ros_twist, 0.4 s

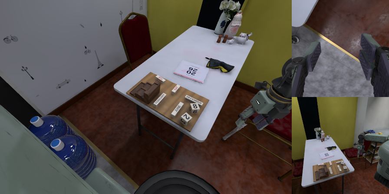R 653 -140 879, 0 0 -100, 53 -85 0, 60. Base. Head 33 49. Camera 221 42 1325, 55 36 -75, 55 -84 0

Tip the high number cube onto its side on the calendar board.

twist: {linear: {x: 0.000, y: 0.000, z: 0.000}, angular: {x: 0.00, y: 0.00, z: 0.00}}
gripper: {position: 0.060}
cmd_vel: {linear: {x: -0.091, y: 0.153}, angular: {z: -0.191}}
head: {pan: 0.00, tilt: 0.00}
